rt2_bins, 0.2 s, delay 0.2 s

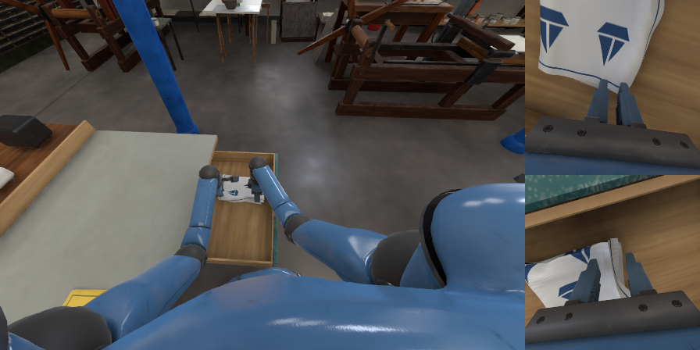R 526 -75 733, -16 5 -99, -94 31 16, 40. L 581 110 744, 17 -3 -99, -97 17 -17, 17. Base. Head -11 55. Camera 101 -14 1542, 56 -11 -82, -20 -98 0

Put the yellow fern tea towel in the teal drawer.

0 125 129 138 124 116 130 139 124 129 137 127 122 126 190 128 128 128 128 128
